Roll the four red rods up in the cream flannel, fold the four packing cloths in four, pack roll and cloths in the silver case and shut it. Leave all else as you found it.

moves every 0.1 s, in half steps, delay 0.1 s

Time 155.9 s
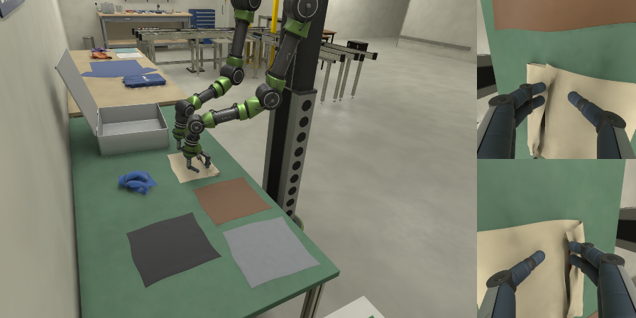C530 R441691599531593517584464541034t500474645i512525647m488526647e495605656 L461691553532593517417536458034t500526646i512475646m488475647e539604568

R485476490485500528500 L484476492485500528500
R485474490484500530500 L486474491485500528500
R488474493486500526500 L487474494486500526500
R492480495490500520500 L489480495489500521500
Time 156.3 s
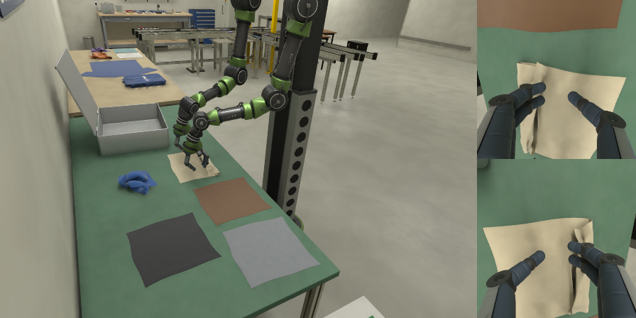C530 R438688597516598509588482544034t500474645i512525647m488526647e501606662 L458688551517598509412519456034t500526646i512475646m488475647e546605570

R495486497494500513500 L495488497
L497494498
hold
hold
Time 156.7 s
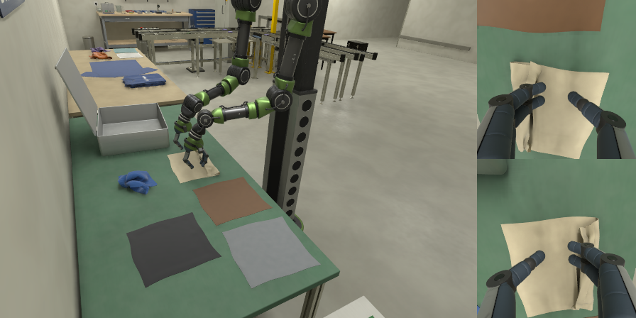C530 R436686596509599505589489544034t500474645i512525647m488526647e502606664 L457686551510599505411511455034t500526646i512475646m488475647e549606571

hold
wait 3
R501500503 L503498502
hold
hold
